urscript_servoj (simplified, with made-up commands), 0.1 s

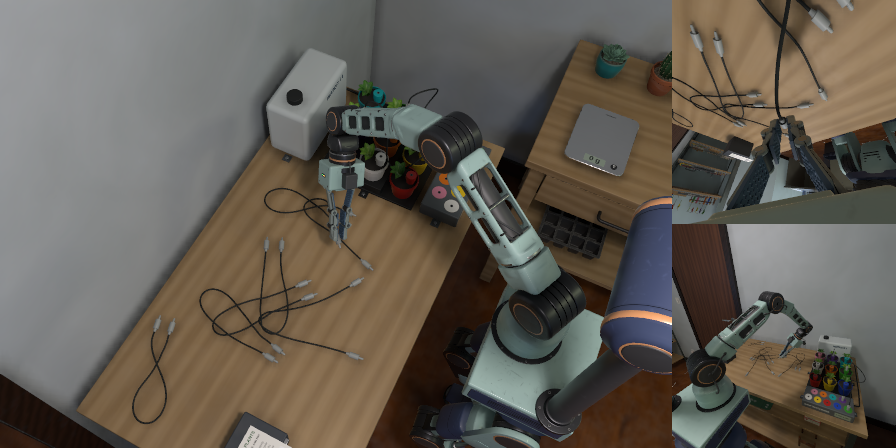R joints 25 54 3 77 23 78 3, 516 -79 133, -24 55 -80, -62 -72 -31, 12. Torso joints 401. Base. Camera 179 608 1511, 22 -44 -87, -89 -46 0
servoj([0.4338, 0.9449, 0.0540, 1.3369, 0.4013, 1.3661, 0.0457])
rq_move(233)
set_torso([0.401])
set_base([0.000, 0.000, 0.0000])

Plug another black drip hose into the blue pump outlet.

servoj([0.4588, 0.8211, 0.0746, 1.3715, 0.4160, 1.3087, -0.1290])
rq_move(254)
set_base([0.000, 0.000, 0.0001])
